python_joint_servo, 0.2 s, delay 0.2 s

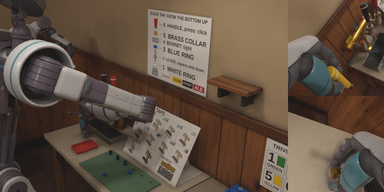R joints 74 14 -102 100 34 -52 45, 483 237 23, -2 -5 -100, 52 85 -5, 29, tips 22 33 153, 33 82 154, 9 82 154. L joints 27 70 8 101 93 -84 -31, 575 544 408, 0 1 -100, -73 68 0, 19, tips 22 -34 153, 35 -75 154, 9 -74 154. Torso joints 542. Camera -506 -1230 947, 66 65 -37, 70 -71 0
right.servo_j([1.295, 0.239, -1.783, 1.750, 0.602, -0.900, 0.786])
right.gripper.move(0.029)
right.move_thumb(0.022, 0.033, 0.153)
right.move_index(0.033, 0.082, 0.154)
right.move_middle(0.009, 0.082, 0.154)
left.servo_j([0.472, 1.224, 0.140, 1.766, 1.630, -1.459, -0.539])
left.gripper.move(0.019)
left.move_thumb(0.022, -0.034, 0.153)
left.move_index(0.035, -0.075, 0.154)
left.move_middle(0.009, -0.074, 0.154)
torso.move(0.542)

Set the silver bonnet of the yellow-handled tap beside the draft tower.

right.servo_j([1.298, 0.240, -1.785, 1.749, 0.608, -0.894, 0.776])
right.gripper.move(0.034)
right.move_thumb(0.022, 0.029, 0.154)
right.move_index(0.034, 0.086, 0.155)
right.move_middle(0.009, 0.086, 0.154)
left.gripper.move(0.005)
left.move_thumb(0.026, -0.060, 0.145)
left.move_index(0.031, -0.059, 0.148)
left.move_middle(0.008, -0.064, 0.150)
